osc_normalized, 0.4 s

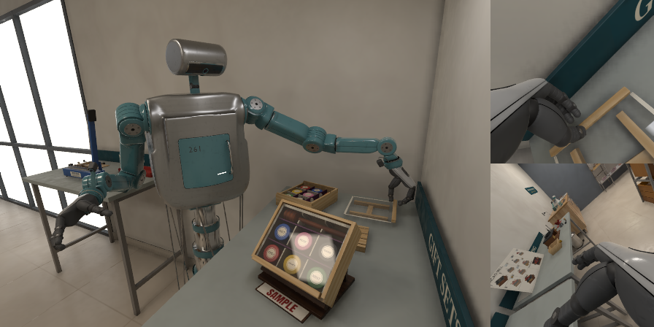R 348 -387 208, 90 41 -17, 35 -90 -27, 96, tips 15 -12 123, 21 106 124, 4 106 125. L 434 671 68, -21 -14 -97, -80 -54 26, 16, tips 15 -31 124, 21 -62 126, 4 -62 126. Base. Camera 1029 -245 499, -88 39 -26, 42 91 -5

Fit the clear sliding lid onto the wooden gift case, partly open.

[0.000, 0.000, 0.000, 0.000, 0.000, 0.000, -1.00, 0.000, 0.000, 0.000, 0.000, 0.000, 0.000, 0.000, 0.000, 0.000, 0.001, -0.004, -0.030, 0.000, 0.000, 0.000, 0.45, 0.001, 0.038, 0.006, 0.000, -0.040, 0.000, 0.000, -0.041, 0.000, 0.000, 0.000, 0.000]
